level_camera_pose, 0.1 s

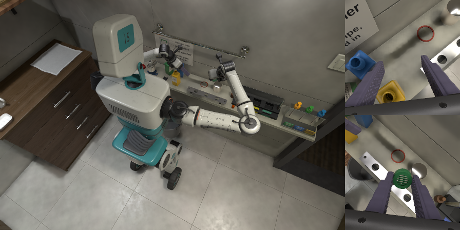R 207 906 823, -8 85 52, 99 0 14, 36. L 24 981 973, 46 86 19, 51 -8 -86, 73. Base. Camera 1111, -5 85 53, 100 6 0
R552726456492585552599500514036 L506745493546586519551492414073 B500500500

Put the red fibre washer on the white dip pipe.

R552727456492585552599500514030 L518750491548585519547493412073
